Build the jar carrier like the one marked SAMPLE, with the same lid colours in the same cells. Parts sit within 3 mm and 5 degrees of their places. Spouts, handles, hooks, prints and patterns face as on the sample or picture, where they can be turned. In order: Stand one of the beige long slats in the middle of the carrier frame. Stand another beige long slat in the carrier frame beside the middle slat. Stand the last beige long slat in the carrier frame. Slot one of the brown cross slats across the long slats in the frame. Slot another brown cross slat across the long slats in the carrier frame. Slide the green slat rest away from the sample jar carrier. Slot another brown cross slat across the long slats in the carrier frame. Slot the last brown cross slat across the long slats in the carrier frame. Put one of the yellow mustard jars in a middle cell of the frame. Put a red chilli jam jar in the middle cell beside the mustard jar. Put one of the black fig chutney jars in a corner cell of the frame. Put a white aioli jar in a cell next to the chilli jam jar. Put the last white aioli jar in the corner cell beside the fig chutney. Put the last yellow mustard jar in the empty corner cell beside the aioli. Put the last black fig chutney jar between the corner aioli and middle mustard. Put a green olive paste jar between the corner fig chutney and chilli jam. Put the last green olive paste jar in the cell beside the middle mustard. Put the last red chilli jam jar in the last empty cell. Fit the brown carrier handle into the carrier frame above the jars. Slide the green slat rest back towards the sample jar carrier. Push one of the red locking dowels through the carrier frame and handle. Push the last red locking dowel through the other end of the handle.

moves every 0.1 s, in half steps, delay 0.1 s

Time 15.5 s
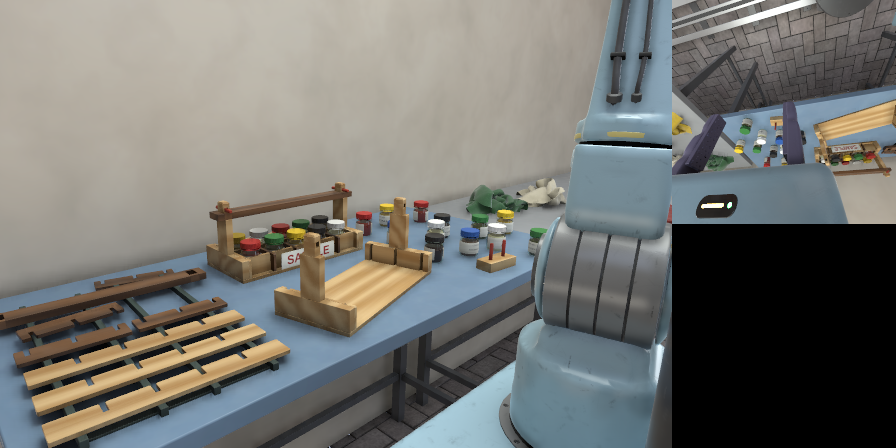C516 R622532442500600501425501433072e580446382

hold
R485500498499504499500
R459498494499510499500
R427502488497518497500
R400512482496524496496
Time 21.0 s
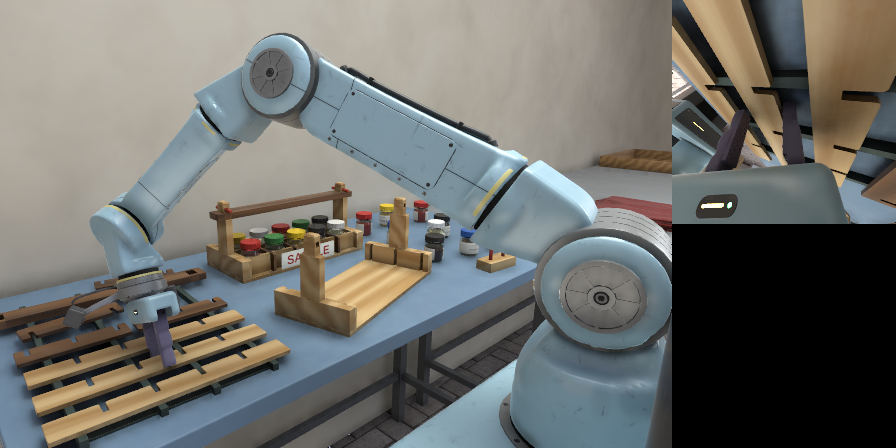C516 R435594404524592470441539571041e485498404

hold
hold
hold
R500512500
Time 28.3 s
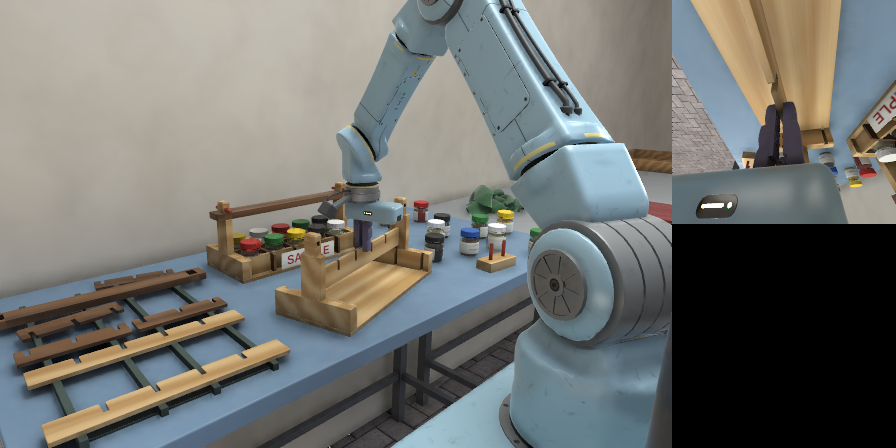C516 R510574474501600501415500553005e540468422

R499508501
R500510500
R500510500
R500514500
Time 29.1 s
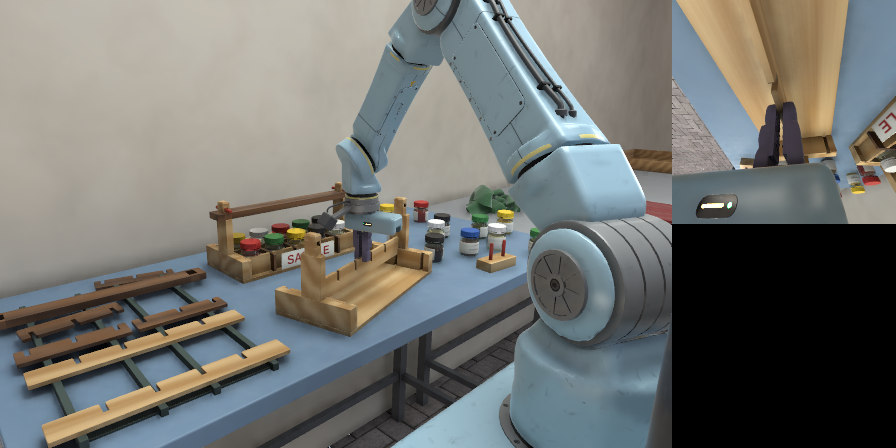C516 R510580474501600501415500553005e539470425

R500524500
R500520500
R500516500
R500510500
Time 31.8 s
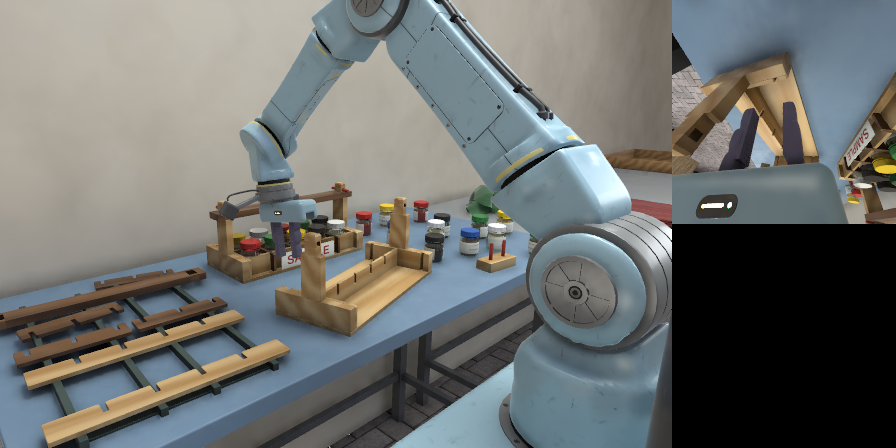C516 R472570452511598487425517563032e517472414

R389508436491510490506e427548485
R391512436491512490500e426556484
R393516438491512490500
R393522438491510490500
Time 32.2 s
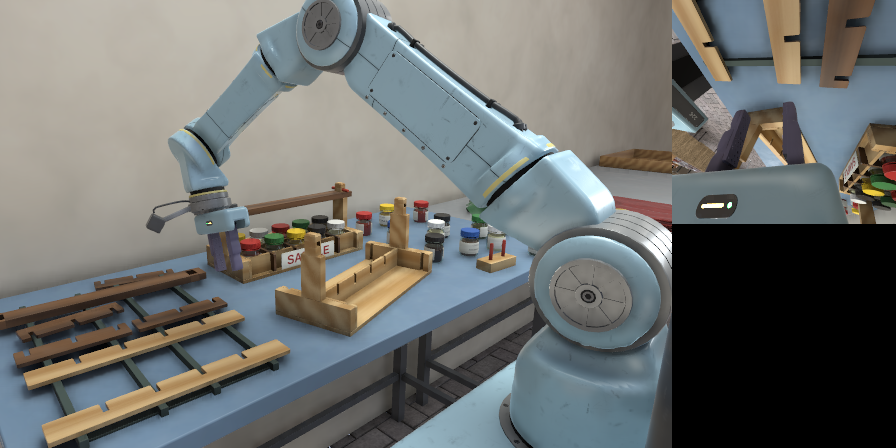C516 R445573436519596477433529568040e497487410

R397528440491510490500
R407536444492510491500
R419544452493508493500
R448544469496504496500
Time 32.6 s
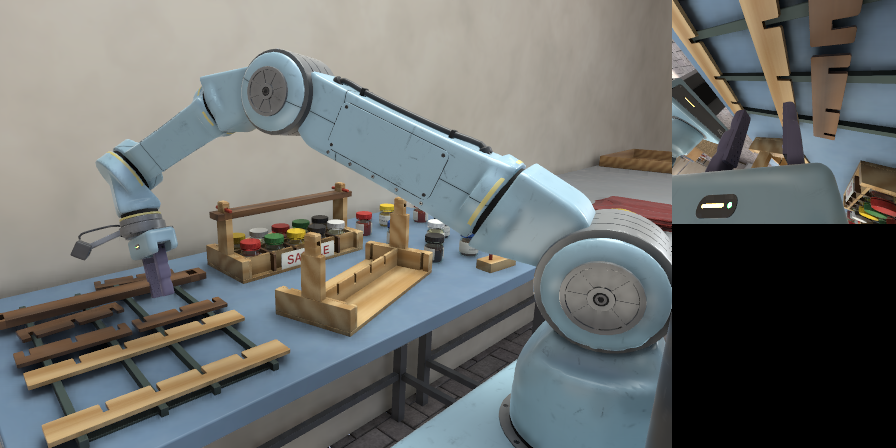C516 R424580423524592470441539571040e481507405

R474538486497502497500
R490520495
R497506500
R500500500
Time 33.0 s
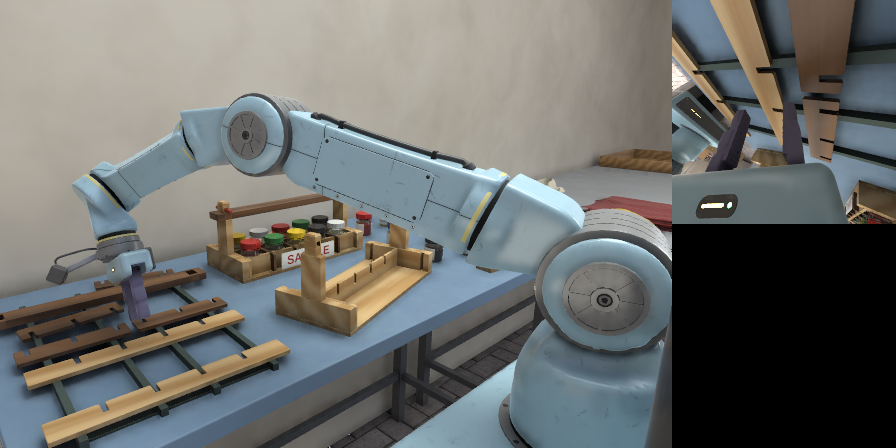C516 R420585421525591469442540571040e478514404

hold
R501504499
R506518495
R509532489503498500500
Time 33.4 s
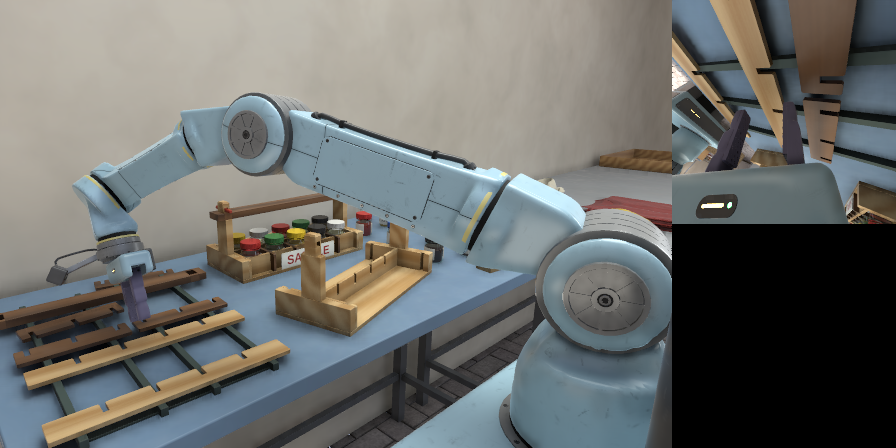C516 R421587420525592469442540571040e478514405

R511536488
R511532488
R511522488
R511512488
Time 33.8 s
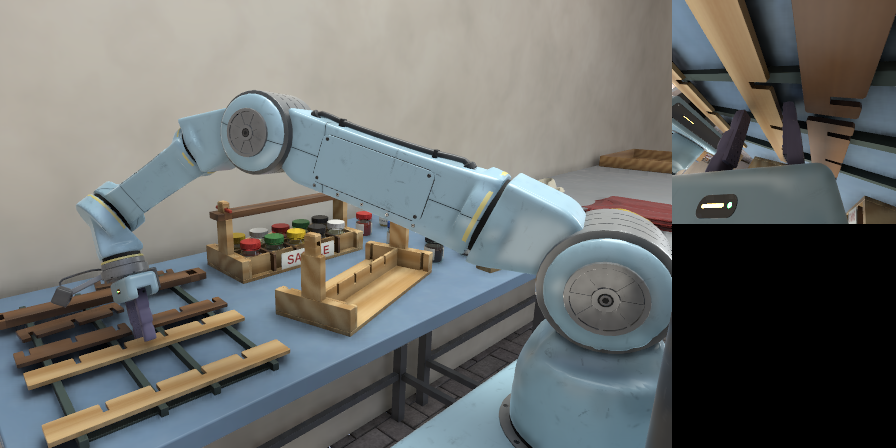C516 R423594418526592470442540571040e478513404

R508508490
R503508494
hold
R502508496499500499460
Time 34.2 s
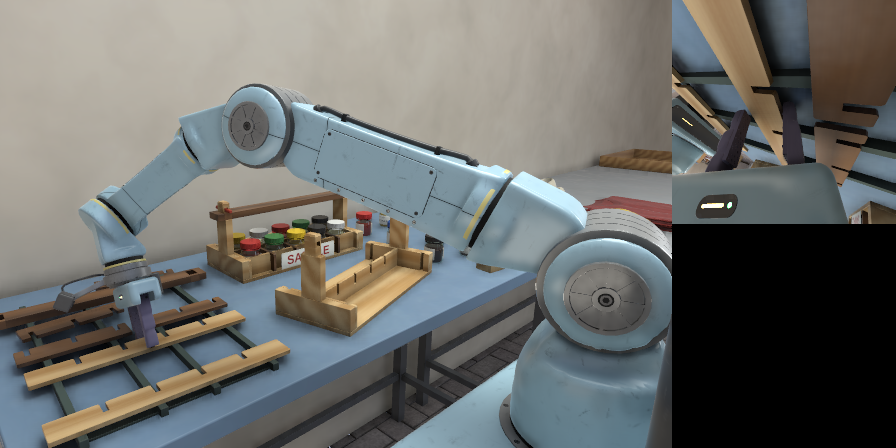C516 R424594417525592470441539571040e478511404

hold
hold
hold
R501510499501500501500
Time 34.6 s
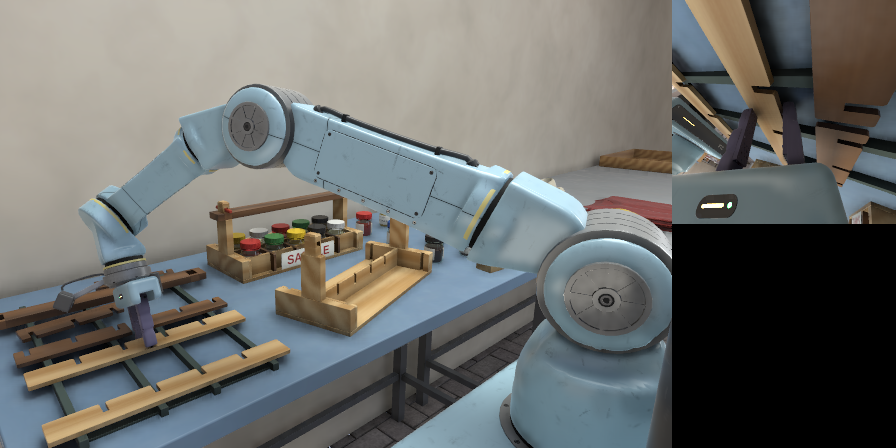C516 R424594417526592469442540571028e478512404

R503506497514500509500
R504498496526500520500e519430483
R505496493530500524500
R503498494531500526500
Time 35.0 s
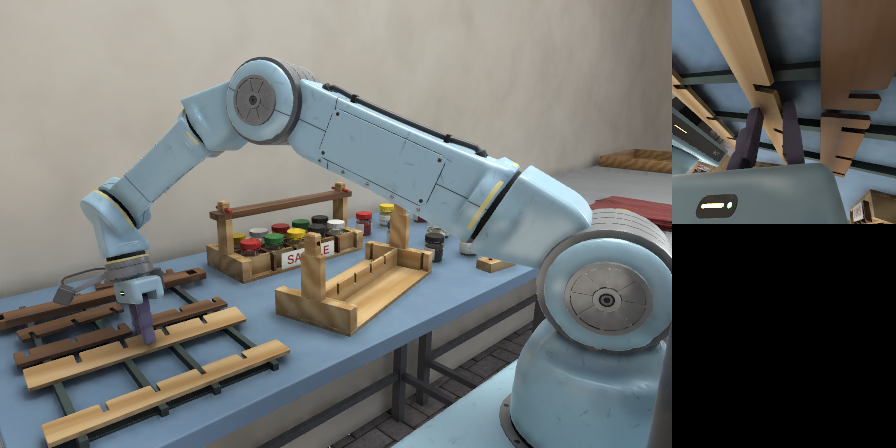C516 R425592416517596479439527574023e480504402

R503500494533500524500
R503500494533498524500
R504502496531498523500
R506502495529500523500
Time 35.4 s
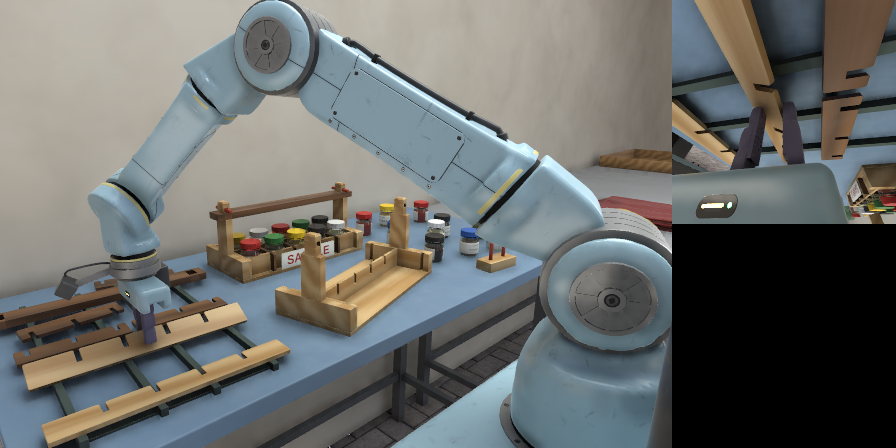C516 R425589415499600501436499577021e485489394

R506502492516500512500
R508504490
R507504493497500497500
R507500493493500495500
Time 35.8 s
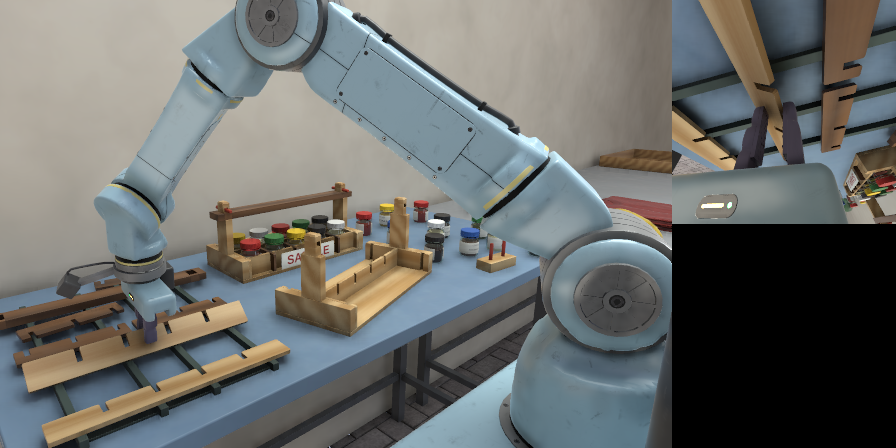C516 R426587414492599510437487576017e487483387

R506502495493500493500
R506498495493500493500
R506496495492500494500
R503494497492500494500
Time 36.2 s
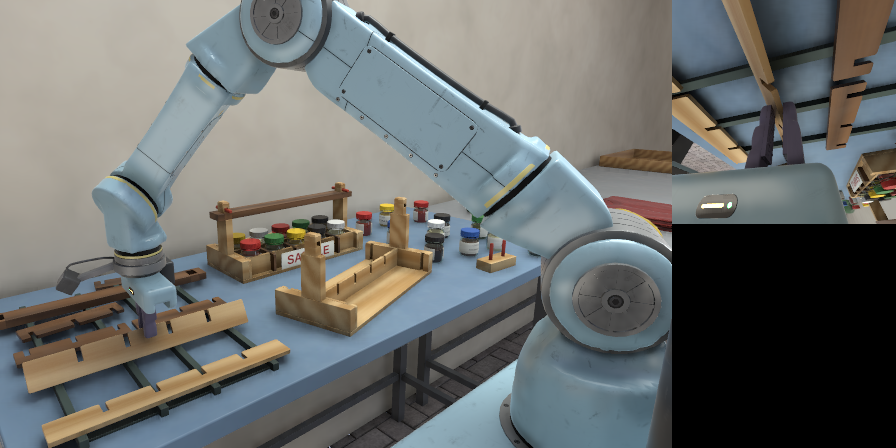C516 R428585412497600504436495577009e488482389

R500494500496500496500
R500492500
R500492500500500500500
hold
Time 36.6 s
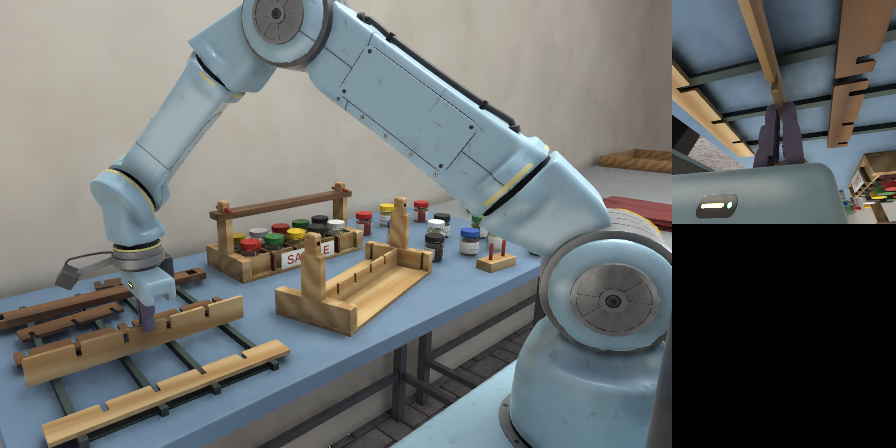C516 R428583412499600501436499577005e488482390

hold
hold
R504476504
R512452513500498500500
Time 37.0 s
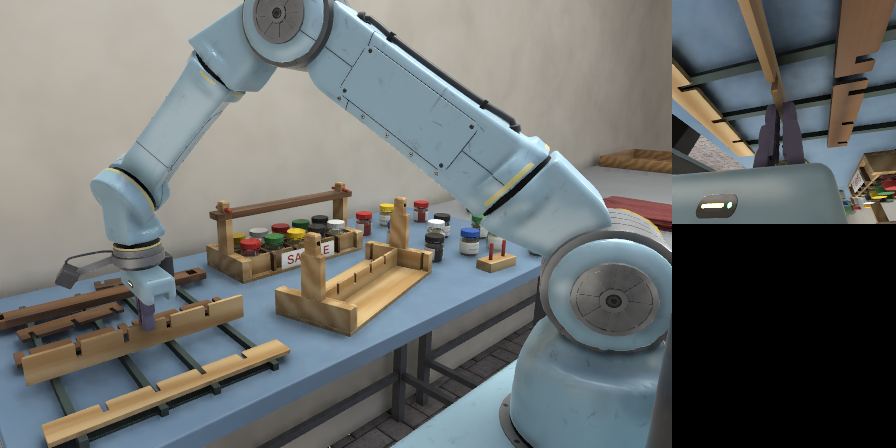C516 R428582412500600501436499577005e489481390

R538444539500494500500
R563450564500492500500
R580460579497492500500e566462546
R586470586497490500500
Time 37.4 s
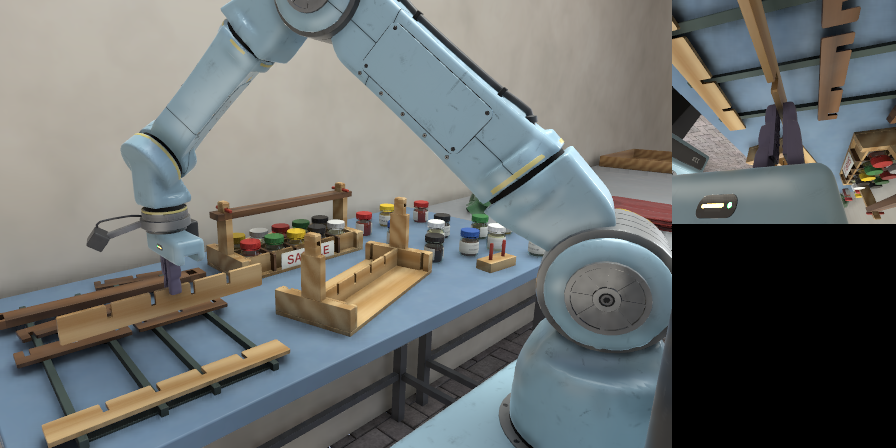C516 R438572422499600501433499574005e497474393

R590480591499488501500
R588486588499488501500
R589490589500488500500
R589494589500488500500
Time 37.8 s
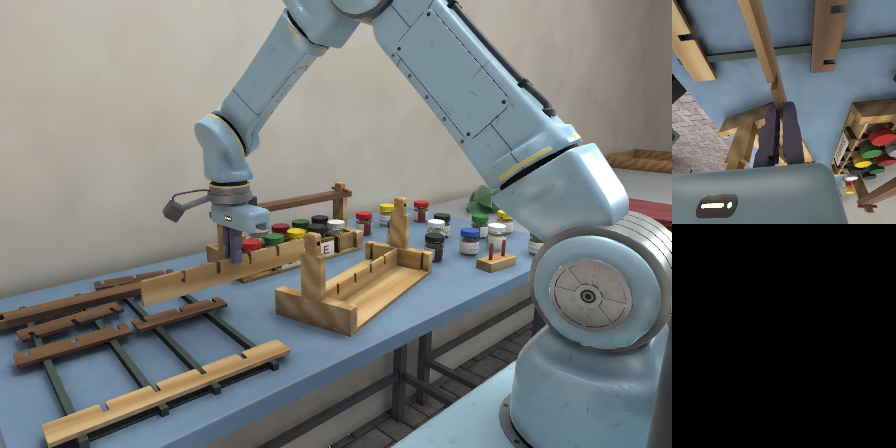C516 R460567444498600500426499567005e513468405

R590496591500488500500
R590500591497490500500e555504552
R590504591497490500500e555510555
R588508588499490501500e551514551
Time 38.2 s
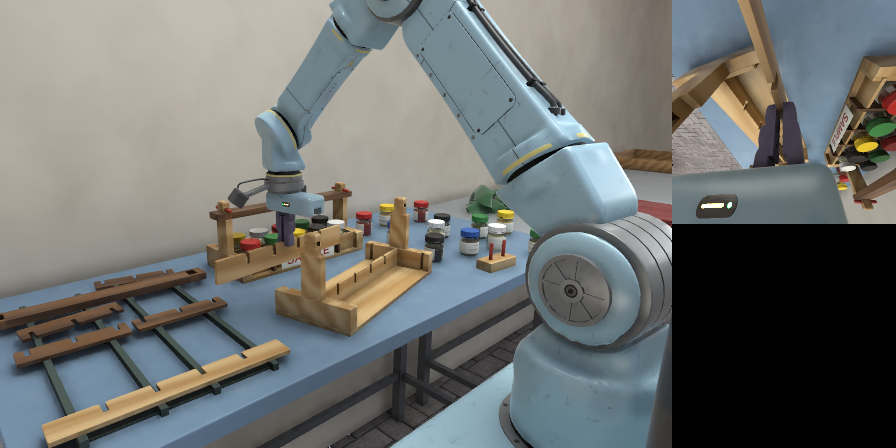C516 R477567462498600498421500561005e522468414

R581510581501490501500e546518545
R571514573500490500500
R554520554500492500500
R532520533
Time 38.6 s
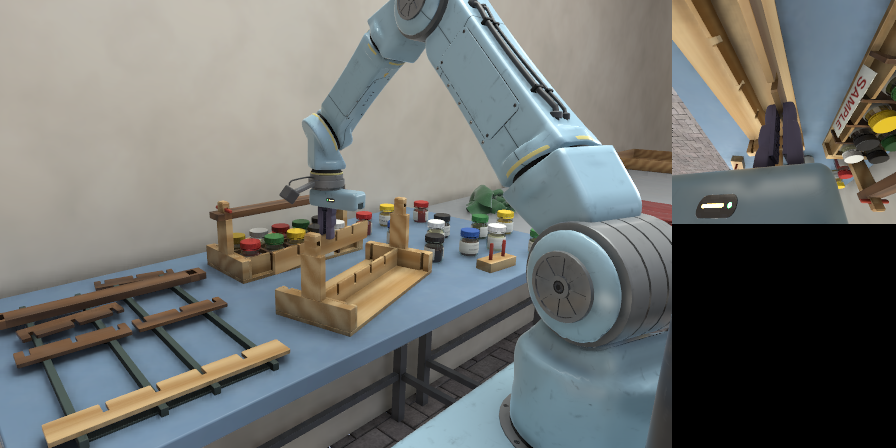C516 R495570480498600498416499554005e534473426

R513512515
R503504503500500500500
hold
hold
R500504500499500499500
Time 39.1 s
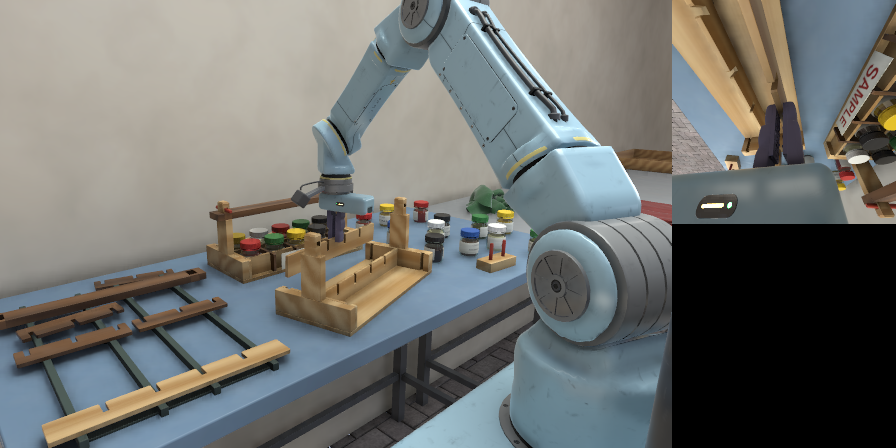C516 R497572482498600498416499554005e535474427

R500510500496500498500
R499514499
R500514500
R501512501
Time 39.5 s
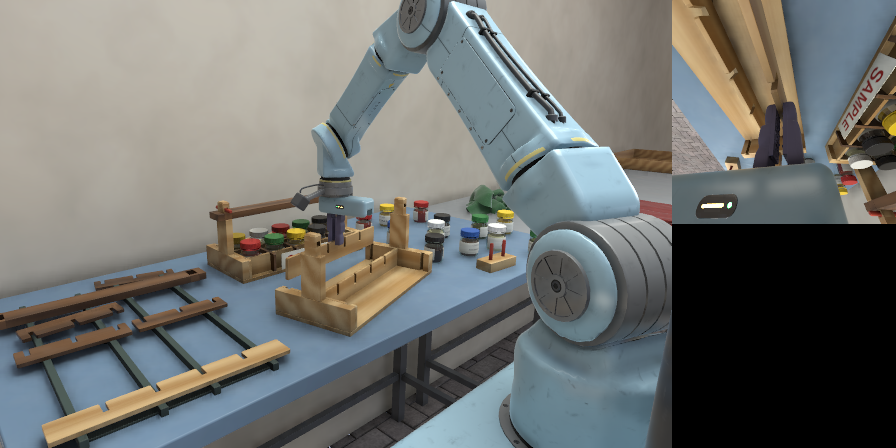C516 R497574482499600496416501554005e534476429

R503510503
R503508503
R501508504
R500508503
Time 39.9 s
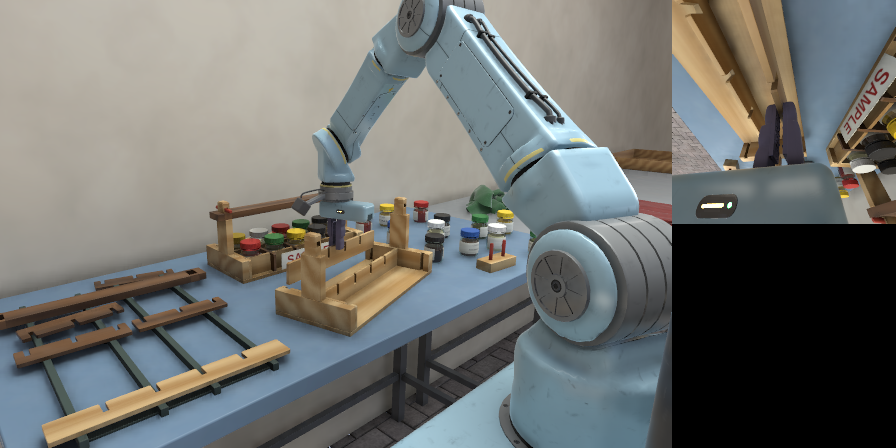C516 R498576482498600496416501554005e534477430

R501508501501500499500
R500510500
R499516499501500499500
R499522499503500497500
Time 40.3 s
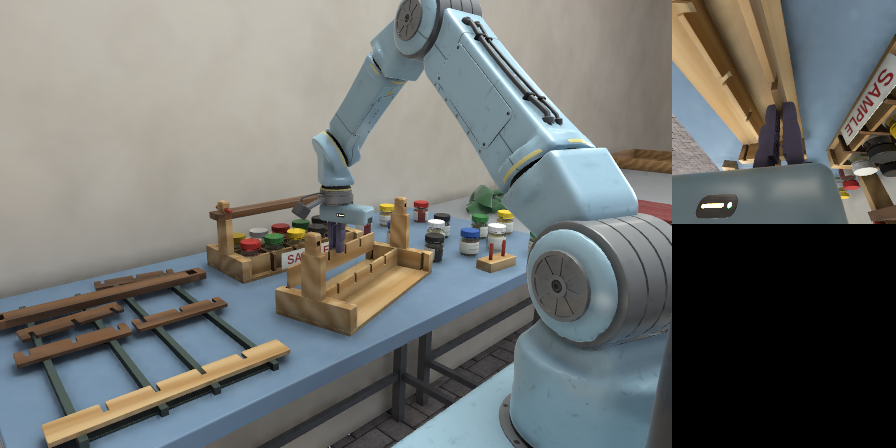C516 R498578483499600497416501554005e533478430

R499524499
R499524499504500499500
R500522500
R500518500
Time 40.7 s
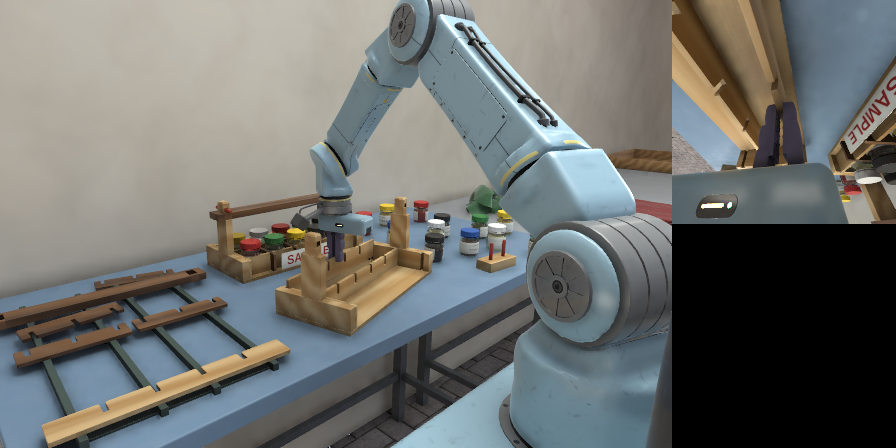C516 R497583483500600499416501554005e531480431

R500512500
R500506500
hold
hold
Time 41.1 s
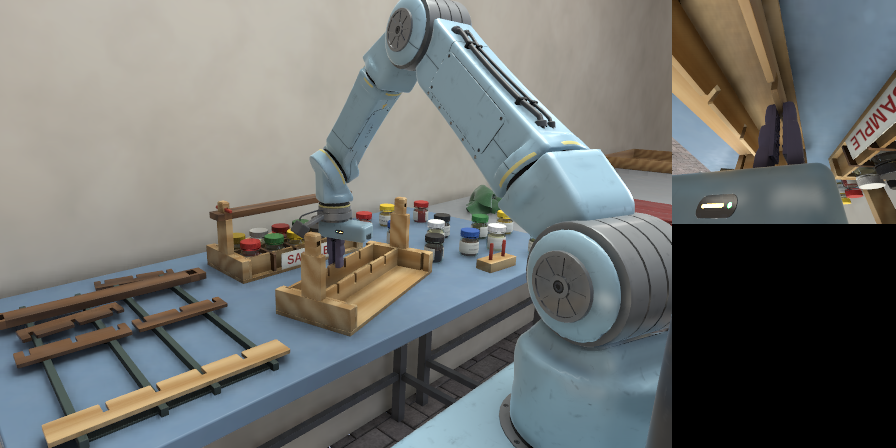C516 R497586483500600500416501554005e531481432

R500500500
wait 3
R500500500500500500510
R500500500500500500507
hold
hold
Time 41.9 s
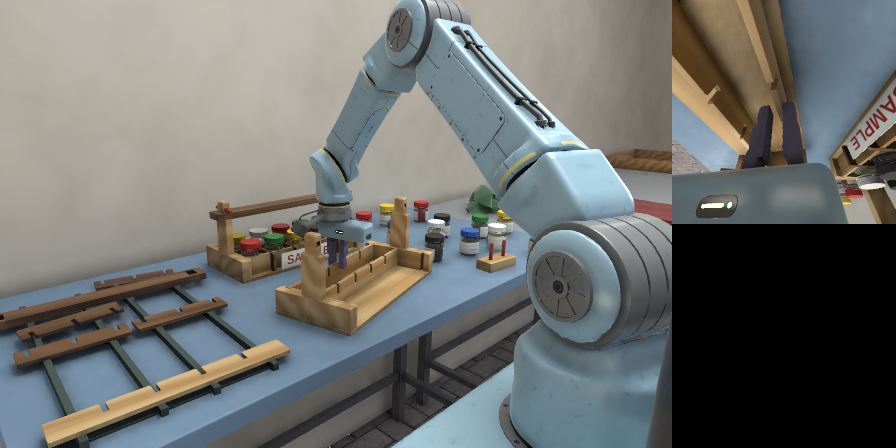C516 R497586483500600500416500554013e531481432

hold
R499500501
R496494501
R497476500
R500450500
R501424501
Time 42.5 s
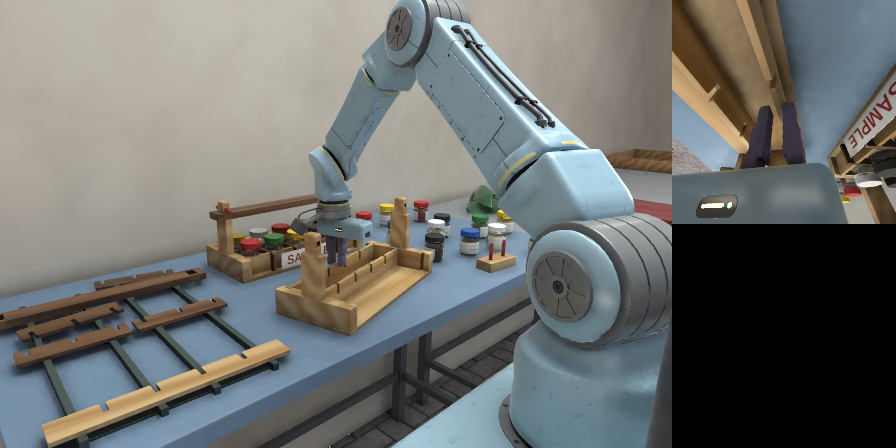C516 R497583483500600500416501554013e531480431

R499410499
R496414493
R487426480499502499500
R469438450497504497500
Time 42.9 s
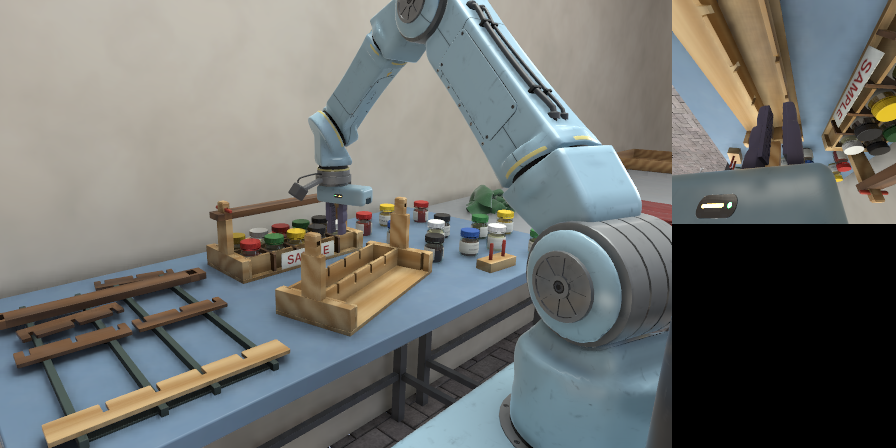C516 R496564482500600500416500554013e533470422

R452454423496508496509
R441468408496510496500
R438478402496510496515e478474449
R437486395496510496500
